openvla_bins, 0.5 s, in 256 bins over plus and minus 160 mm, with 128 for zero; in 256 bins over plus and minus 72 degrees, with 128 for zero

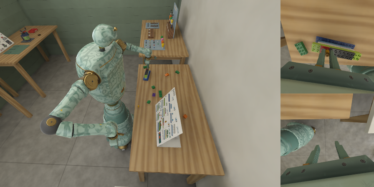R -167 345 919, 3 67 74, 17 73 -67, 50. L 95 -320 1610, 4 67 74, -21 73 -65, 15. Base. Camera 1087, -3 -67 -74

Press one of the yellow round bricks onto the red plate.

128 128 128 128 128 128 116 129 134 134 128 128 128 0 128 128 128
